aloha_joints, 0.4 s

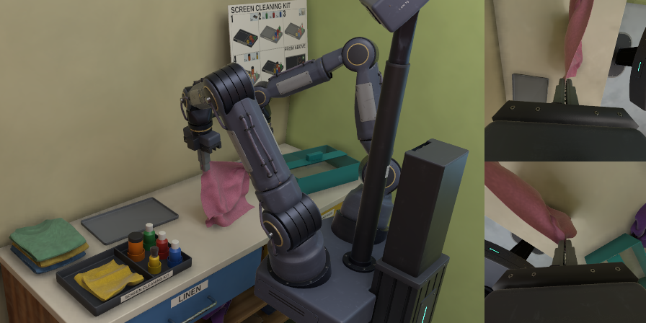R joints -34 28 -15 100 -14 61 -17, 434 -93 166, 0 0 -100, 71 -71 0, 2. L joints -9 27 10 93 -16 64 -64, 466 102 193, 0 -17 -99, -100 -1 0, 2. Torso joints 503. Base. Camera -549 1070 854, 61 -68 -41, -72 -69 7
[-0.162, 0.466, 0.169, 1.630, -0.271, 1.123, -1.123, 0.02, -0.593, 0.495, -0.261, 1.745, -0.238, 1.057, -0.300, 0.02, 0.503, 0.000, 0.000, 0.000]

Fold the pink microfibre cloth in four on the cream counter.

[-0.134, 0.576, 0.154, 1.551, -0.289, 1.085, -1.156, 0.00, -0.521, 0.621, -0.254, 1.626, -0.223, 1.028, -0.356, 0.00, 0.503, 0.000, 0.000, 0.000]
